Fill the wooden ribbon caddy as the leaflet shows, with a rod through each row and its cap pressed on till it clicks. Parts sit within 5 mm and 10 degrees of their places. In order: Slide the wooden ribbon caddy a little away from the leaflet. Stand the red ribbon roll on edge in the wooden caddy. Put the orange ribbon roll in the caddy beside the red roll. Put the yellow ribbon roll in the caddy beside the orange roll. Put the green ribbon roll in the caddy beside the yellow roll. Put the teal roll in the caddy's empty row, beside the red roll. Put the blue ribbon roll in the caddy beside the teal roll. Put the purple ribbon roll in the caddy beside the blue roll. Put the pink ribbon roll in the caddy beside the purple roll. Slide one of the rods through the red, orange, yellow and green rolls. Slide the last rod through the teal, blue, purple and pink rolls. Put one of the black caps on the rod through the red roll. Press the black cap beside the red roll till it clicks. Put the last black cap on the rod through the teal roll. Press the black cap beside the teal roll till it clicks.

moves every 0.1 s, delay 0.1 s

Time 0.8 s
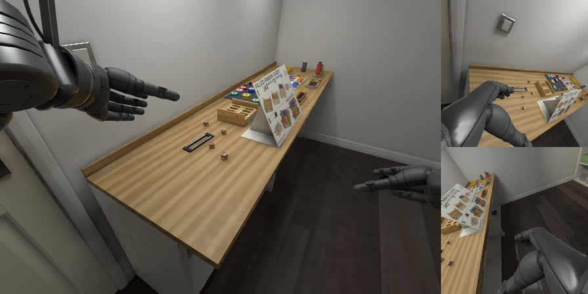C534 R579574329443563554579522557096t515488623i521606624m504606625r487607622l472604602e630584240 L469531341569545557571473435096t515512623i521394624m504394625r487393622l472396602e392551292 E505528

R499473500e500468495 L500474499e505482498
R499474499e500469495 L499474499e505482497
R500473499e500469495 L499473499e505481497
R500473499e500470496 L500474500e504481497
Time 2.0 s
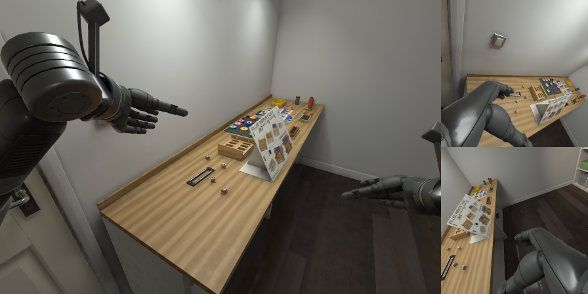C529 R580578340443563554579522557096t515488623i521606624m504606625r487607622l472604602e631582247 L470535352569545557571473436096t515512623i521394624m504394625r487393622l472396602e399561302 E505528

R500479499e500476498 L499479500e506486501
R499480499e500476498 L500480500e507488502
R499480500e501475498 L500480500e508489502
R500483500e501476497 L499484500e508492502
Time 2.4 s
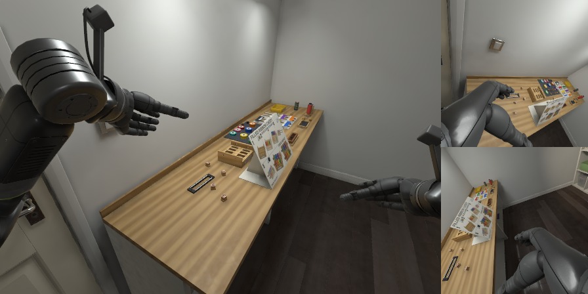C528 R580579342443563554579522557096t515488623i521606624m504606625r487607622l472604602e632581247 L470536354569545557571473435096t515512623i521394624m504394625r487393622l472396602e402564304 E505528

R500488500e501480496 L499489499e509497503
R499494499e501488497 L499494499499500500500e509502503
hold
R499499498499500500500
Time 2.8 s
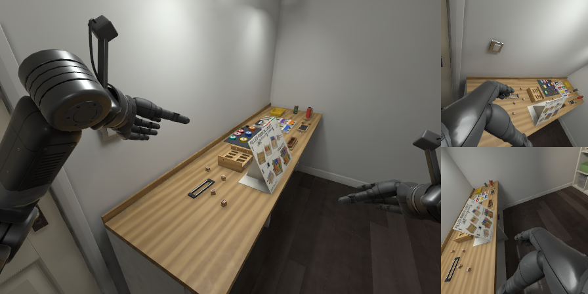C528 R580581342444563554579522557096t515488623i521606624m504606625r487607622l472604602e632580246 L470538354569546556571472436096t515512623i521394624m504394625r487393622l472396602e404568305 E505528

R499498499
hold
hold
L492502497501503501500e487501492
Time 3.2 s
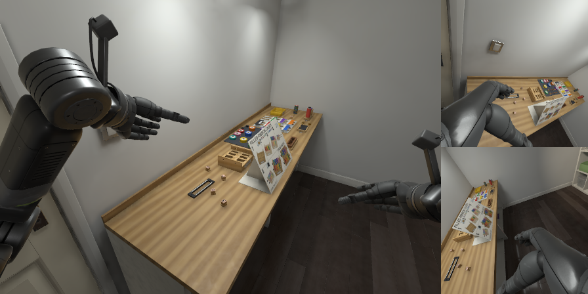C528 R580581342443563553579523557096t515488623i521606624m504606625r487607622l472604602e632580247 L470538354569546556571472436096t515512623i521394624m504394625r487393622l472396602e405568305 E505528

L480507495501506503500e469501480
L461512491501511506500e451506464
L444514487501515509500
L433514483503518514500
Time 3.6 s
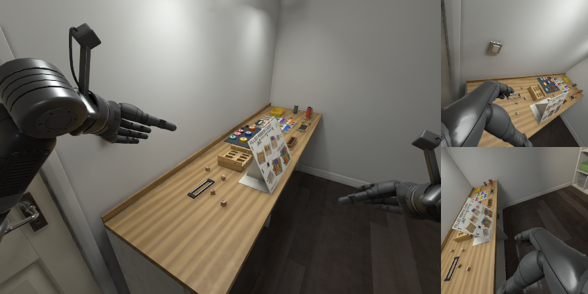C528 R580581342443563553579523557096t515488623i521606624m504606625r487607622l472604602e632580247 L458542352572550548565477427096t515512623i521394624m504394625r487393622l472396602e389570294 E505528

L430513482504518517500
L432513483506518521500e454503432
L434515487507518523500
L441517492508516524500
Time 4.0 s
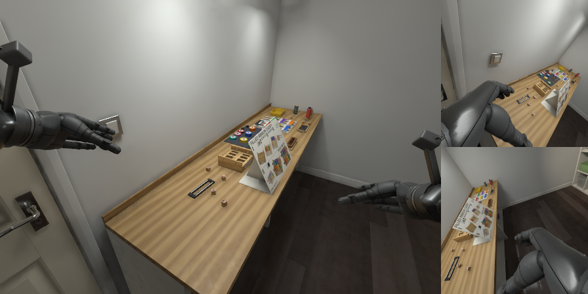C528 R581581342443563553579523557096t515488623i521606624m504606625r487607622l472604602e632580247 L433548345567565536549497413096t515512623i521394624m504394625r487393622l472396602e372572269 E505528

L451518496509514523500e481496449
L459520499509512522500e494513471
L460529503510511524500e504537486
L455539506511511528500
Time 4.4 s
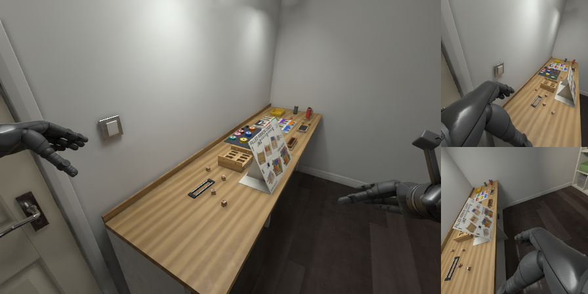C528 R581581342443563553579523557096t515488623i521606624m504606625r487607622l472604602e632580247 L415556345552578534531520407096t515512623i521394624m504394625r487393622l472396602e367576254 E505528

L454549506513511530500
L455553505514510530500
L457556502515507529500
L459555500515505527500
